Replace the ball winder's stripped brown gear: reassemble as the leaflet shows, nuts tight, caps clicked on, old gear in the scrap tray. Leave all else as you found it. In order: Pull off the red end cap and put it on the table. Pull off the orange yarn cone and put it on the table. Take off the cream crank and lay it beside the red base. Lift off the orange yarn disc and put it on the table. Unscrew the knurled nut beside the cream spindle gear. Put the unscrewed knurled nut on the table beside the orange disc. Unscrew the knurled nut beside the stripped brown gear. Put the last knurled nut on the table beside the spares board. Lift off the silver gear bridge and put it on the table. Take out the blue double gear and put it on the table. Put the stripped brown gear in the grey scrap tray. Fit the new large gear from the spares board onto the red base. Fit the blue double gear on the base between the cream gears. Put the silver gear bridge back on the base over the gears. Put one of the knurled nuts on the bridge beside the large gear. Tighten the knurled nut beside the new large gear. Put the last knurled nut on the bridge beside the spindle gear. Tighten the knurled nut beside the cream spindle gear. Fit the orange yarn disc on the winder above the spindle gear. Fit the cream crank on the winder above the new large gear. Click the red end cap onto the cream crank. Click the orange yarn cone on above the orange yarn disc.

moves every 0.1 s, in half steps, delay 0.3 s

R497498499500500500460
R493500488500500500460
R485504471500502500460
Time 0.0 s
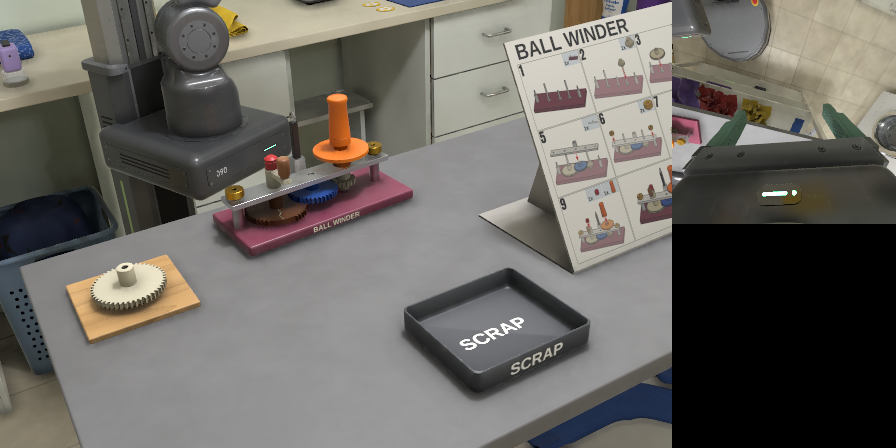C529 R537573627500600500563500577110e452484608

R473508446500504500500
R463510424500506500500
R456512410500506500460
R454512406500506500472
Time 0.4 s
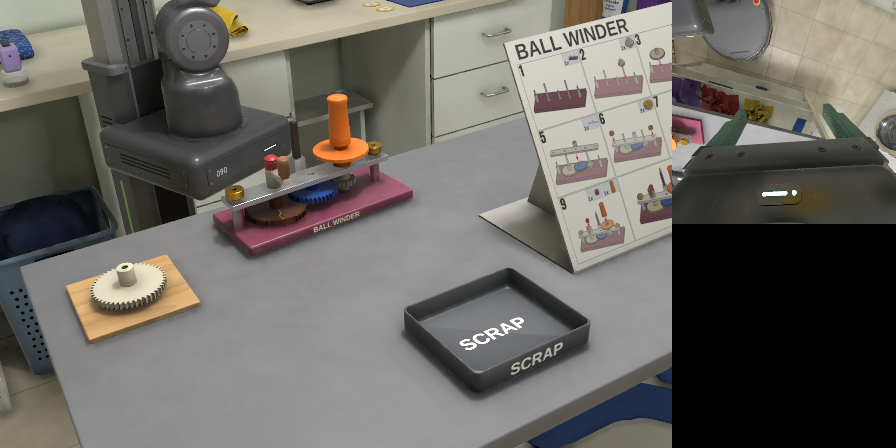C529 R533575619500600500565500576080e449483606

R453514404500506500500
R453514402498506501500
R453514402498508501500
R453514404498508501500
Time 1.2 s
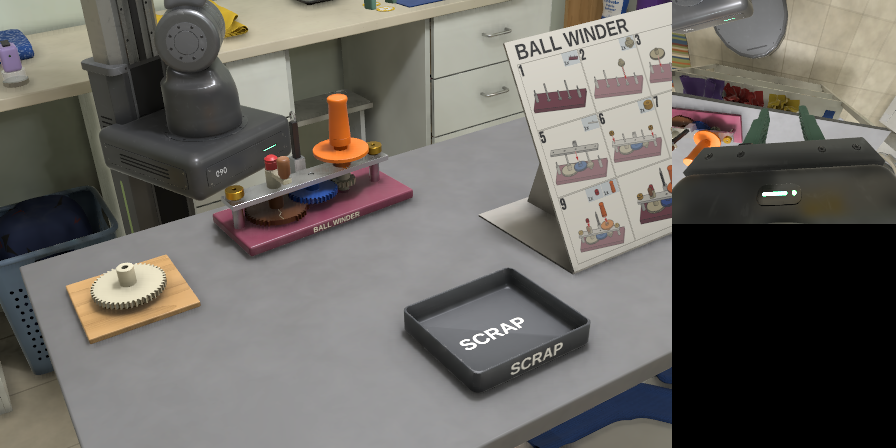C529 R513581578500600500572500569042e433481598

R455514404498508501500
R453514402498508501500
R453514402498506501500
R455514404498506501500
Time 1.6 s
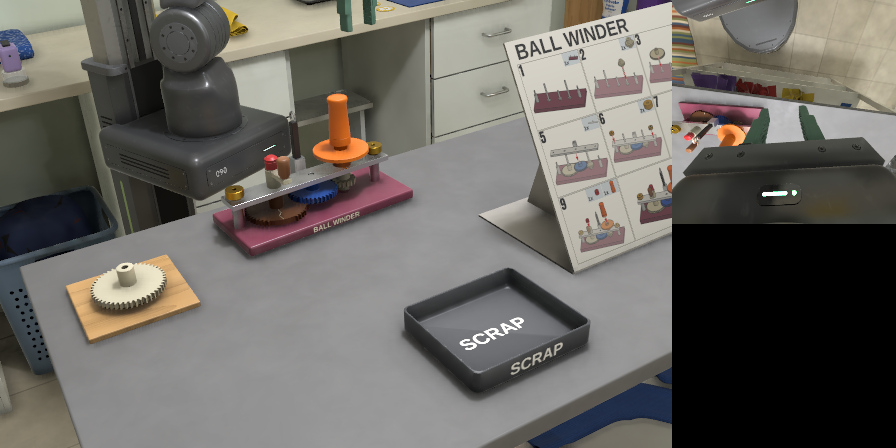C529 R502584557500600500576499565042e432481598

R455514404498506501500
R455516402498508501500
R455514402498508501500
R453514402499506503500
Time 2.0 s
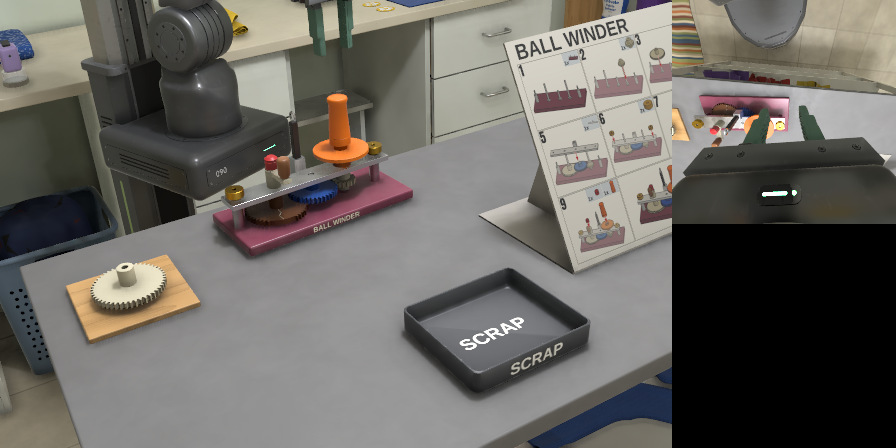C529 R493587538501600501578499562042e436482594

R453514402499506503500
R455516404498506501500
R457520407498506501500
R459526413498506501500
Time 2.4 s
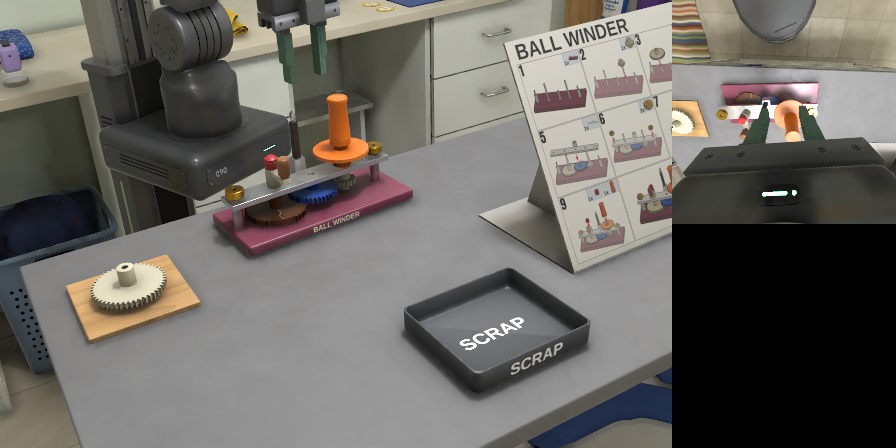C529 R481591514500600501582499557042e442483584

R468538431498506501500
R481552454
R491550476
R495538491
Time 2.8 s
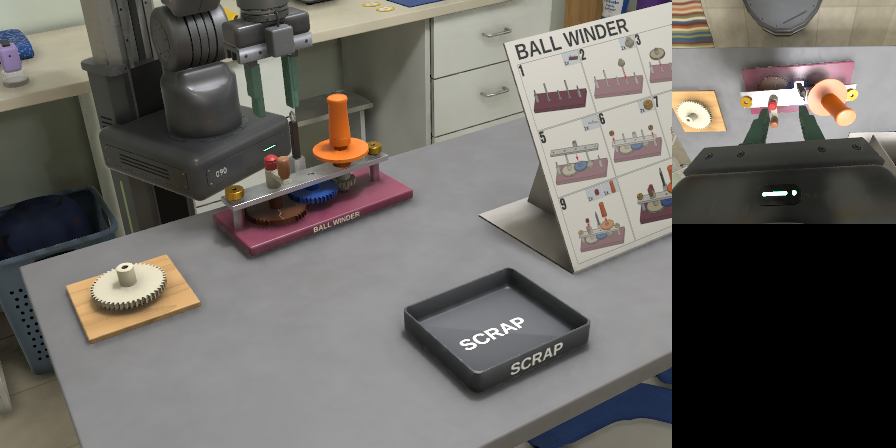C529 R473598498500600501584499554042e446486571

R497524499
R501514502
R501508502
hold
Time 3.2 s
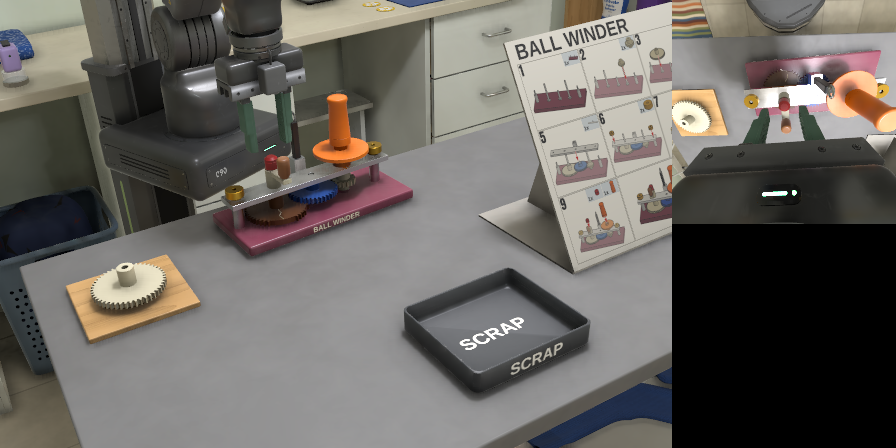C529 R472606495500600500584500554042e450489564

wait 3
R499498503
R500496504
hold
hold
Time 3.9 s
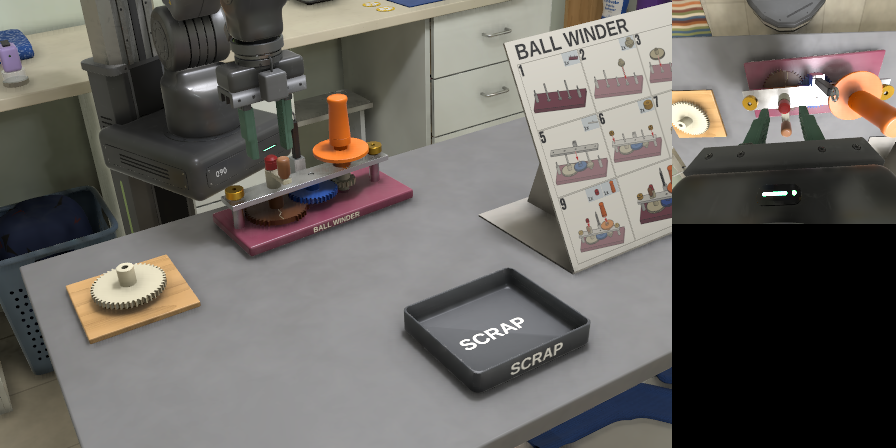C529 R472607495500600500584500554042e450489564

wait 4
R499512503
R499524503
R499524503
R498518501
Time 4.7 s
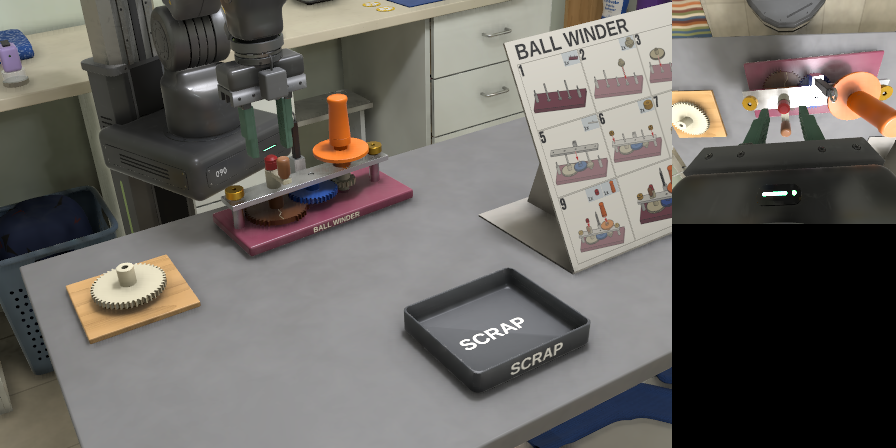C529 R472608496500600500584500554042e450489563

R499512503
R499508503
hold
hold
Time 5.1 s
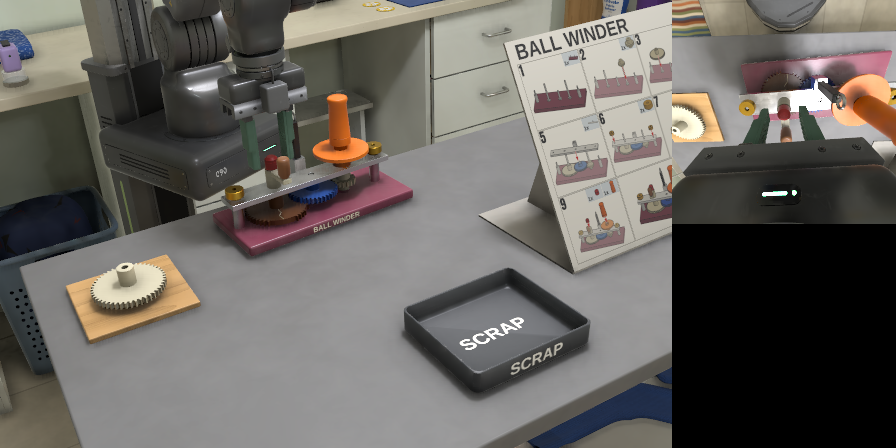C529 R472612496500600500584500554042e452491561

hold
R501498502500500500460
R501498502500500500460
R499498503500500500460
R498498501500500500470
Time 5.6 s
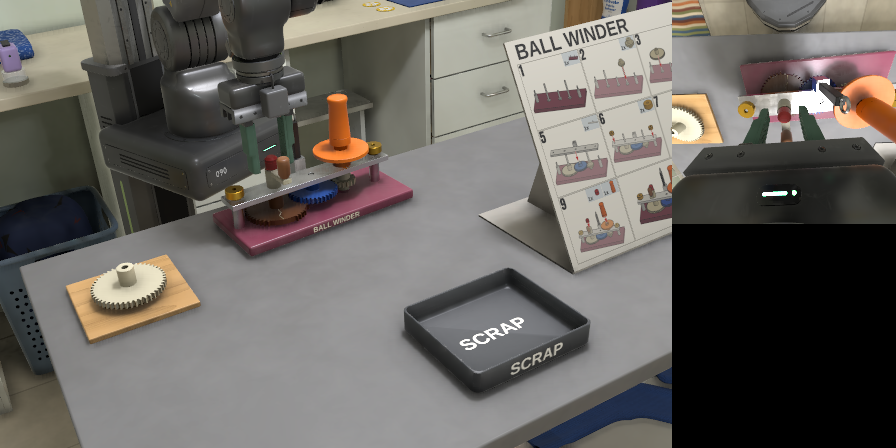C529 R472613496500600500584500554040e452491561

hold
hold
R498496501
R498488501
R497474499
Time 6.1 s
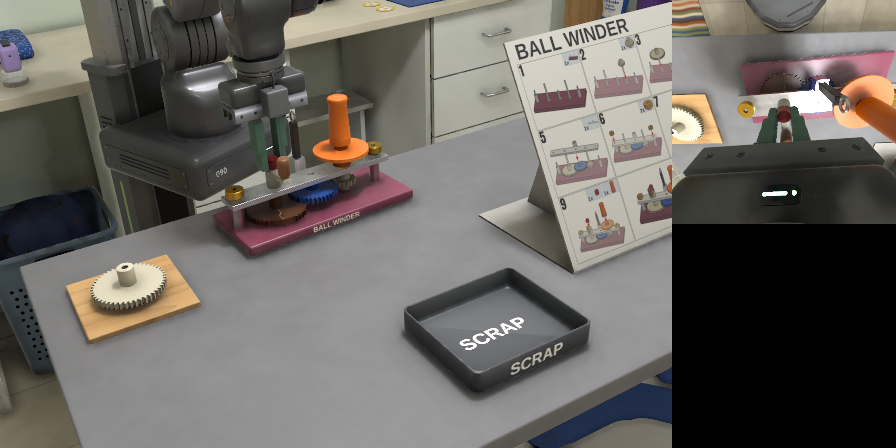C529 R472613496500600500584500554018e452491561

R497458497
R488456479
R479466456
R473486440
R470512437
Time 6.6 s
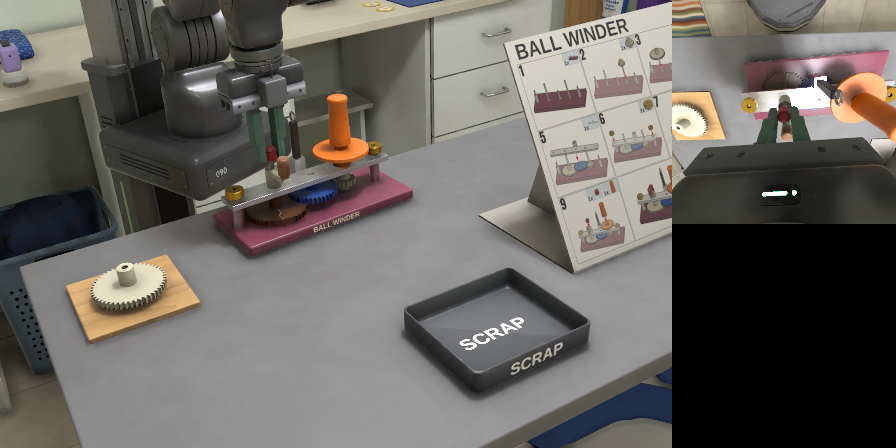C529 R471606495500600500584500554018e449489563

R470540437
R472564436
R472576436
R470578437
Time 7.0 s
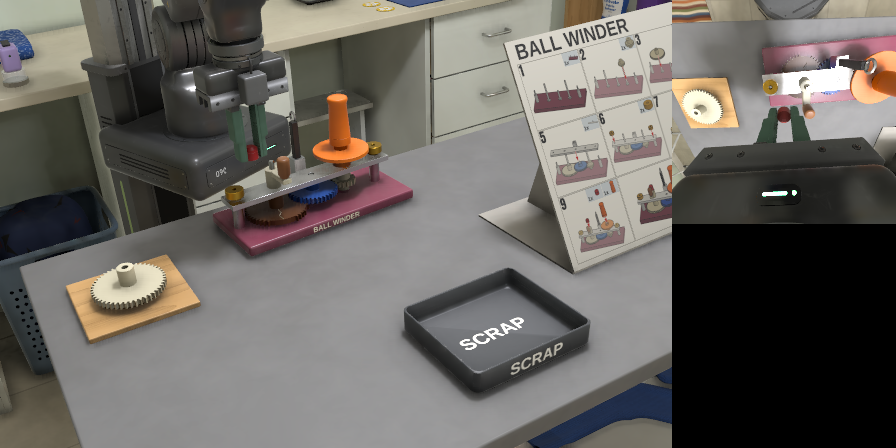C529 R464608480500600501584499554018e449494553

R472576442
R478570453
R484558470
R491540486
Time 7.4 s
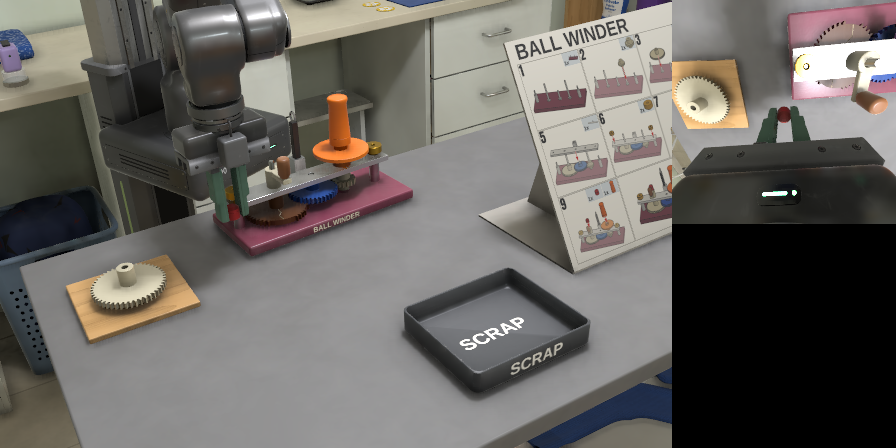C529 R459623467500600501584499554018e451505535

R499524496
R501514502
R501508502
hold
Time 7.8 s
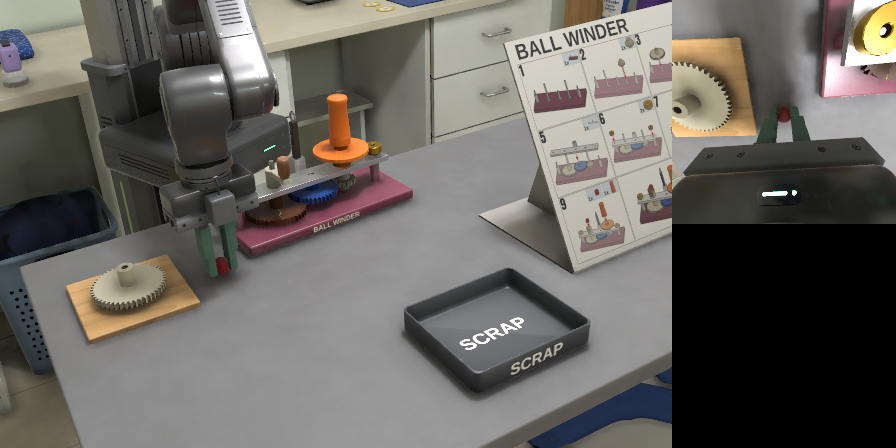C529 R456635461500600501584500554018e452511527

hold
R501498502
hold
hold
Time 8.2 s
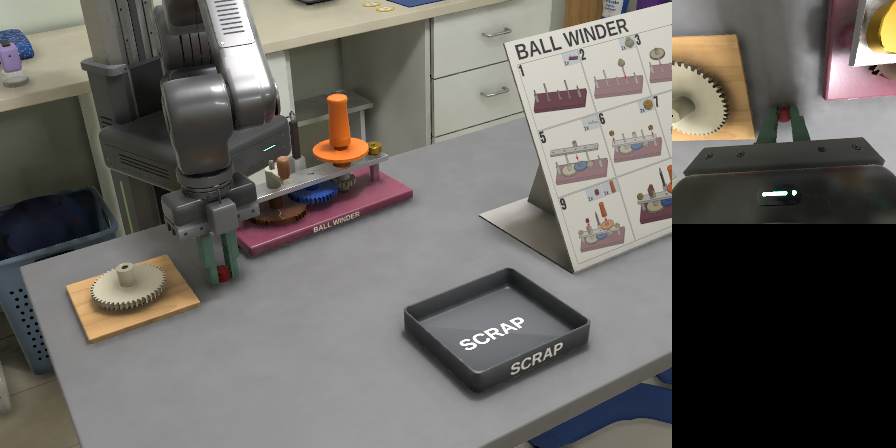C529 R456636461500600500584500554018e452512527

hold
R499498503500500500524
hold
hold
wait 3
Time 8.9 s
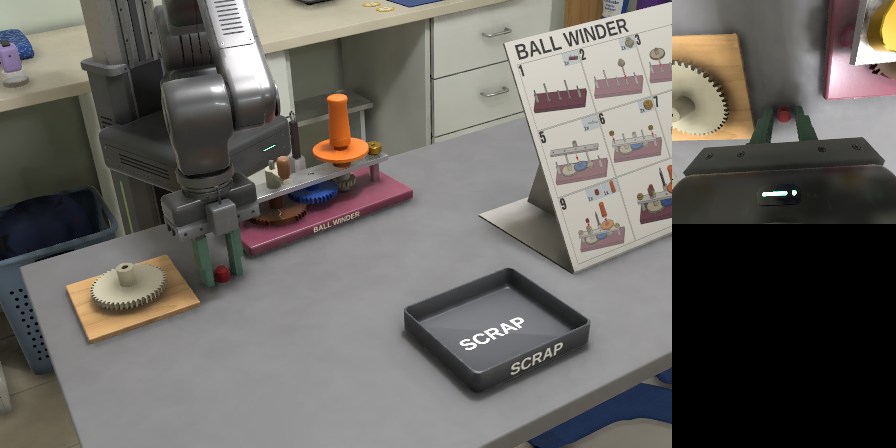C529 R456636461500600501584500554042e452512527

R501492504
R502476506
R507454514
R519432527
R527420539
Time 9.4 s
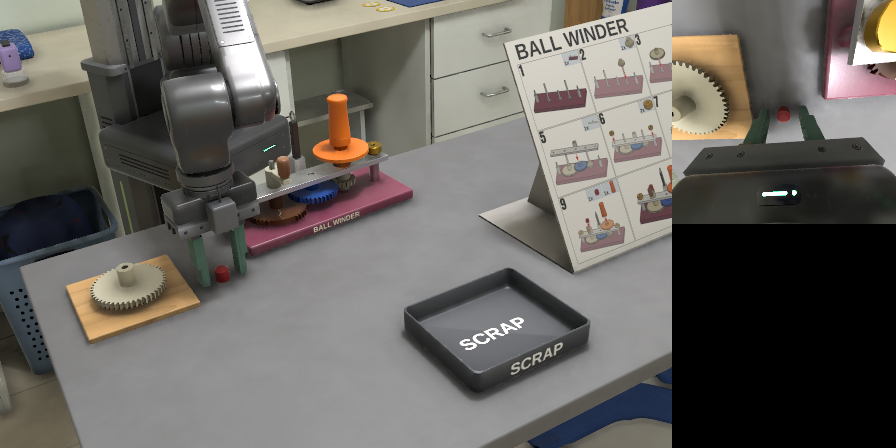C529 R456633461500600500584500554042e452511528

R533414548
R536414551
R538414550
R542422555
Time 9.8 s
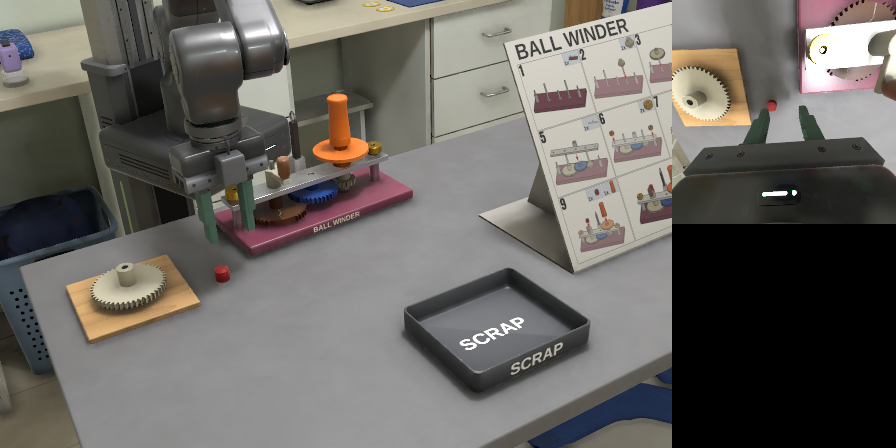C529 R463615470500600500584500554042e451501540

R550436565
R555450573
R559458578
R559460578
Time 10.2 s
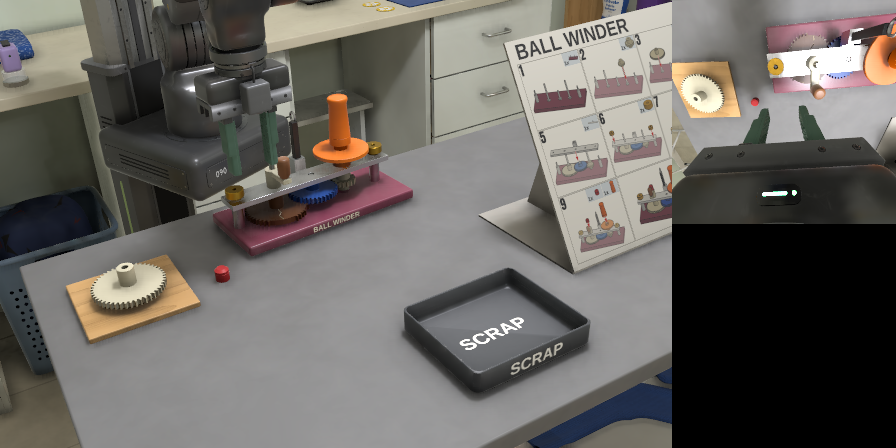C529 R473600482500600500584500554042e451493556

R559460578
R557460577
R555462571
R547474562
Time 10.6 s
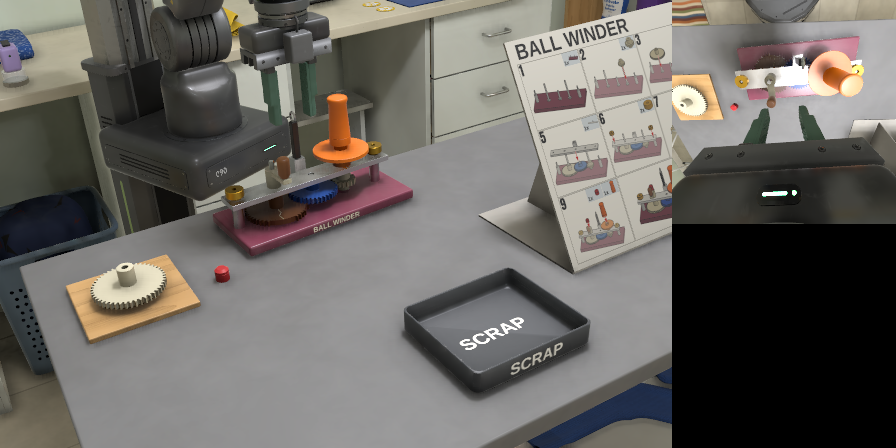C529 R485592497499600500584500554042e451487570

R532496546
R519512527
R509522512
R502524506
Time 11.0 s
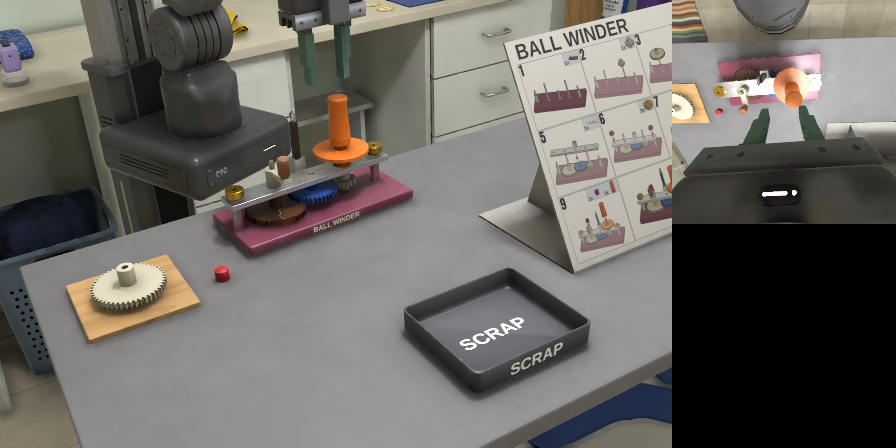C529 R496587511499600500584500554042e450485578

R501518502
R500508500
hold
R498500501
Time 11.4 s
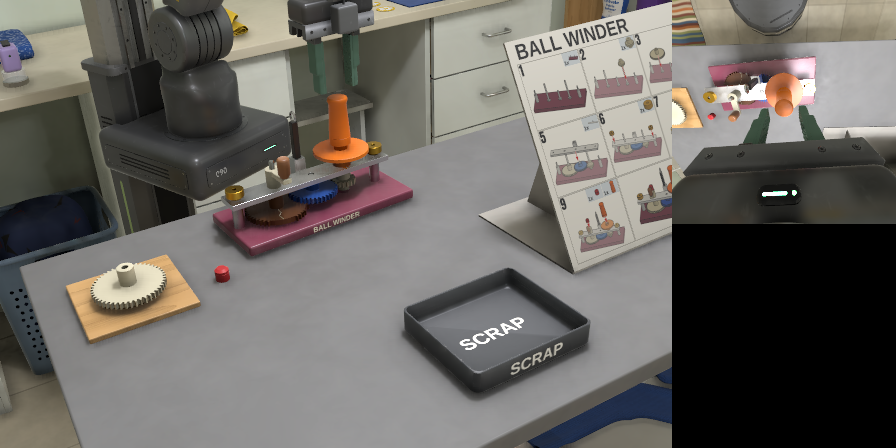C529 R497592511500600501584500554042e451486577

hold
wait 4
R499520503
R499540503
R501544502
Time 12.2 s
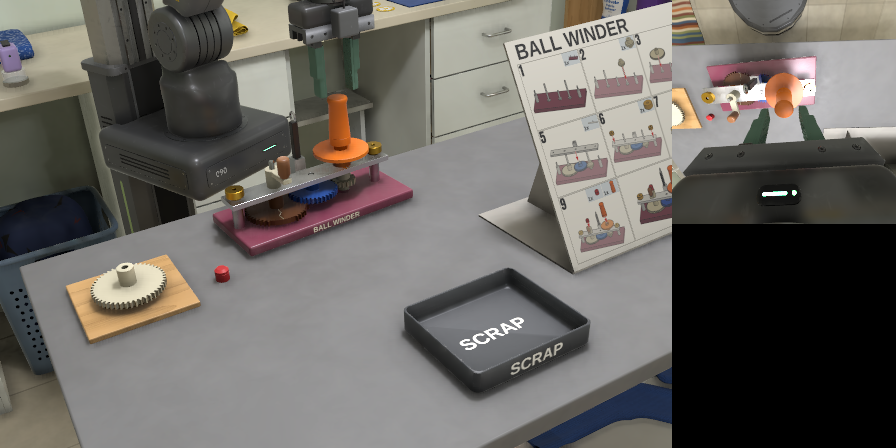C529 R497592511500600500584500554042e452486577

R500536500
R498524501
R498514501
hold
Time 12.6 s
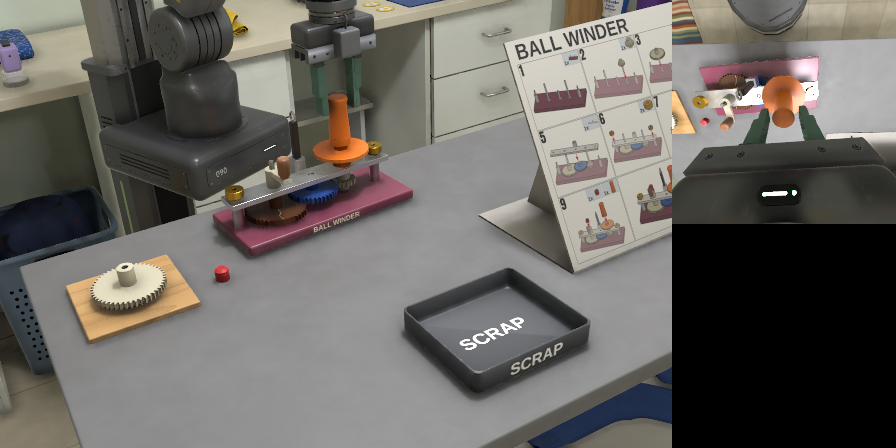C529 R497601511500600501584500554042e455488573

R499500503
hold
hold
R498498501497500499460
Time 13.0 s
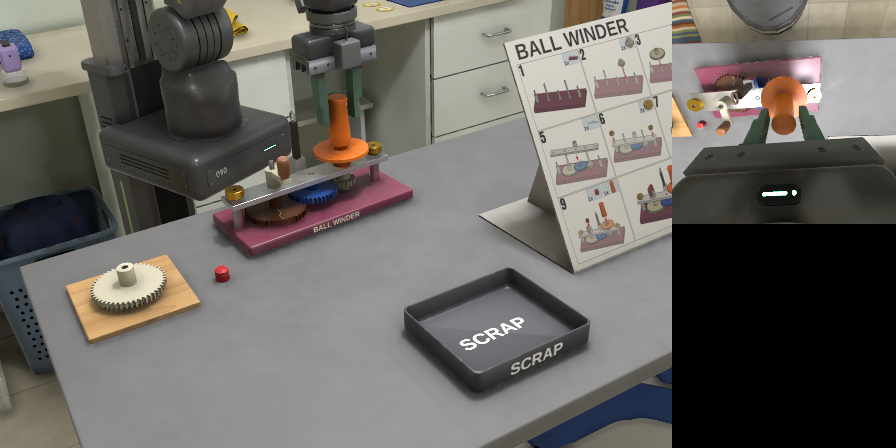C529 R497603511500600501584500554042e456488573

R498498501497500499460
R499498503500500500460
hold
R500500500500500500469
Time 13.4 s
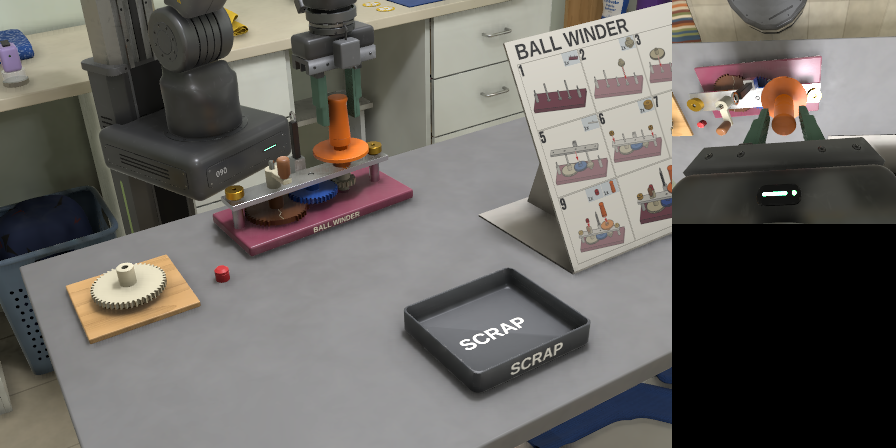C529 R496603511500600499584500554041e455488573

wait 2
R500494500
R500486500
R502470499
R502460495
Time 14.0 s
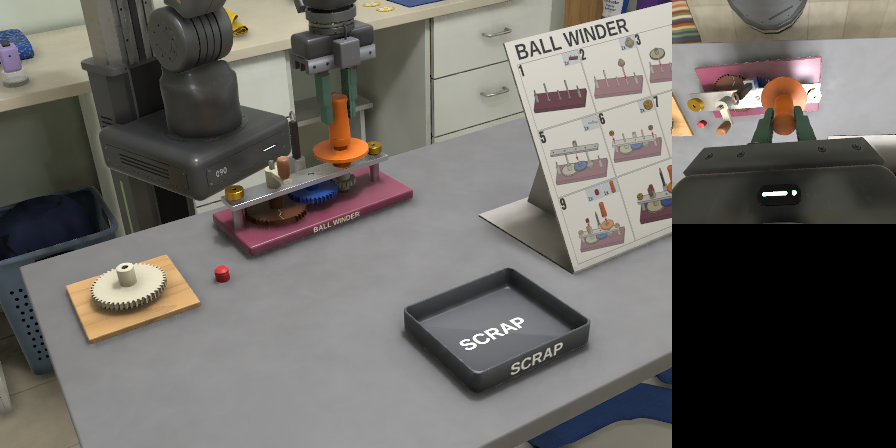C529 R496603511500600500584500554028e456488573

R508470482
R515488467
R527512447
R536530431
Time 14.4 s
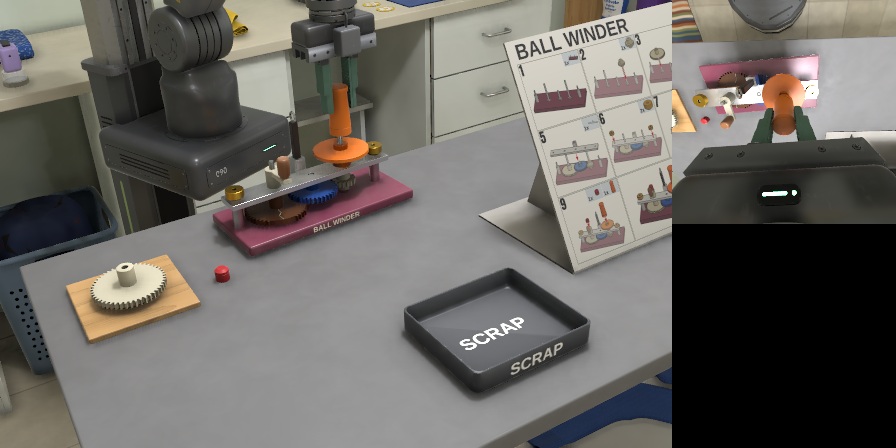C529 R497596510500600500584500554028e454487574

R540544425
R540550425
R538552426
R537554427
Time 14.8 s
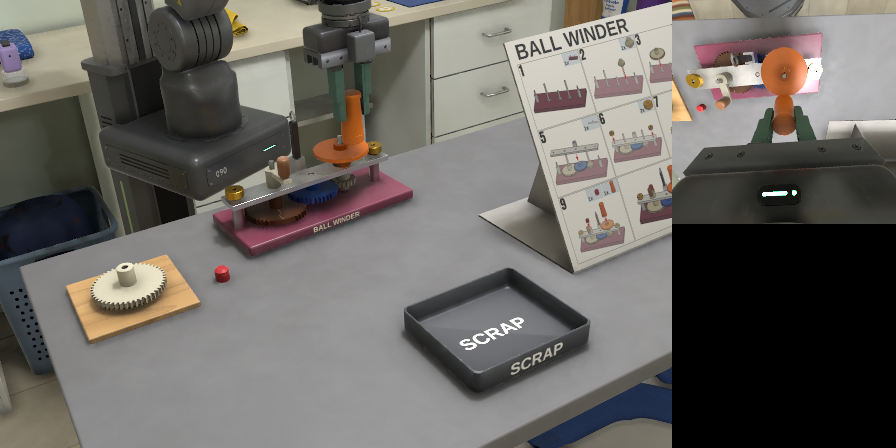C529 R504600497500600500584500554028e464494562

R537554428
R538554430
R530552444
R519548461
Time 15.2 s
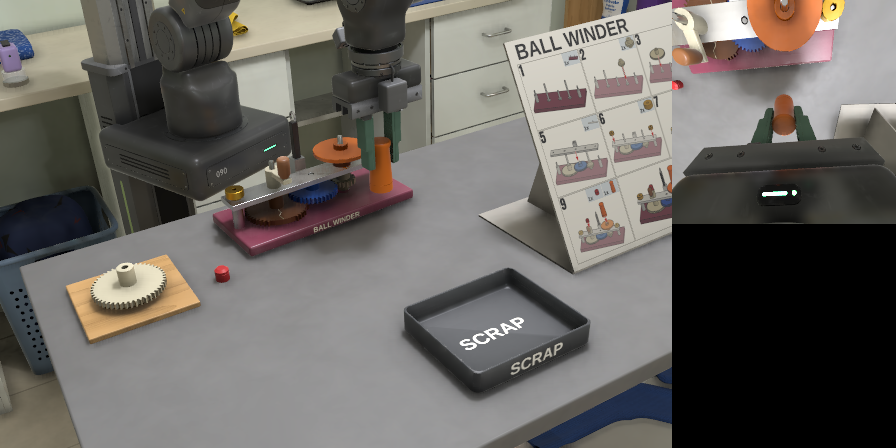C529 R513614478500600500584500554028e474506547

R509536479
R504526492
R502516499
R499508503
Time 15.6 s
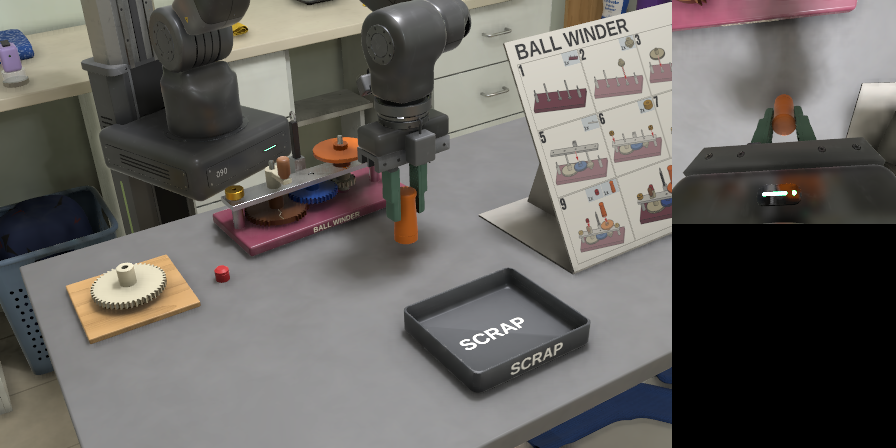C529 R518625469500600500584500554028e481516538

R499504503
hold
hold
R499500503500502500514
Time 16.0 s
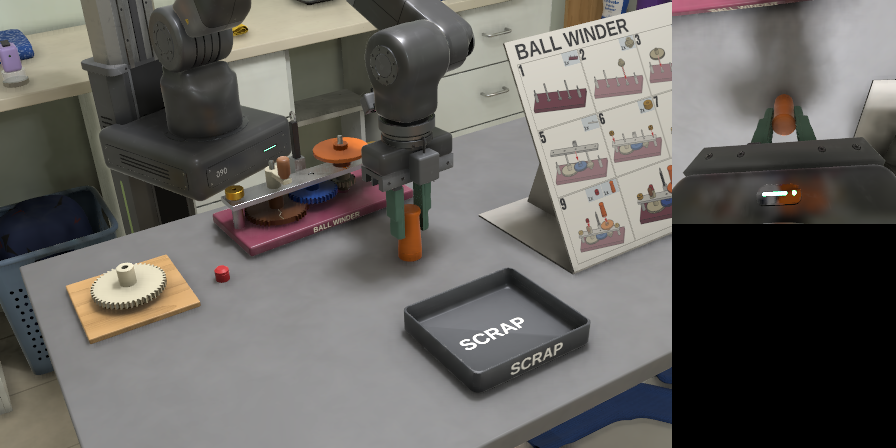C529 R518627468500600500584500554028e481518537

hold
hold
hold
hold
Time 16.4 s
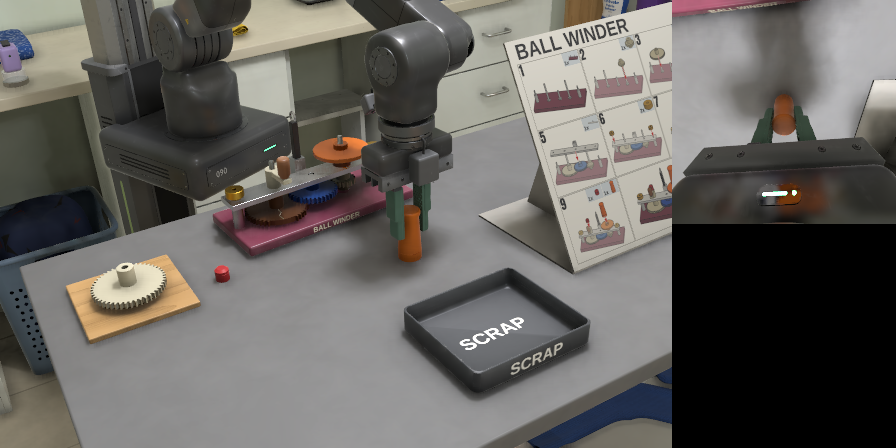C529 R518627468500600500585500553028e481518537

R501498502
R501486502
R499468503
R497448503
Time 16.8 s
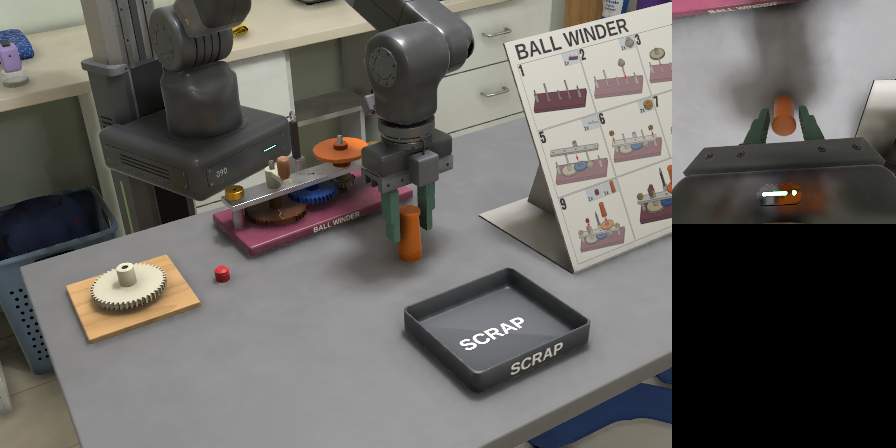C529 R518628468500600500585500553042e481518537

R493432505
R479434512
R456448525
R436462539
